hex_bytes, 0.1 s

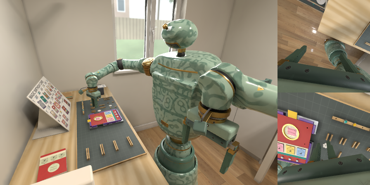R -325 485 891, 1 100 -1, -80 1 60, 20. L 186 304 288, 0 100 1, -55 0 83, 110. Base. Camera 555, 0 39 92, 100 -1 0

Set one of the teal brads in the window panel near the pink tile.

8828F28098077FA801D17800800800800800800000800800800
